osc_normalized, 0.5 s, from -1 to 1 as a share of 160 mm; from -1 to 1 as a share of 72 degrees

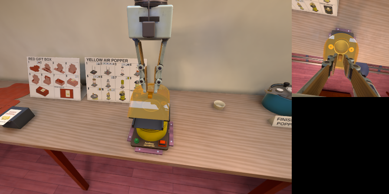R 602 399 279, -14 0 -99, 1 -100 0, 25. Base. Camera 202 349 545, 77 13 -62, 14 -99 -3

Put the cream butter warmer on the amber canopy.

[0.479, -0.377, 0.043, 0.001, -0.022, 0.000, 0.22, 0.000, 0.000, 0.000]
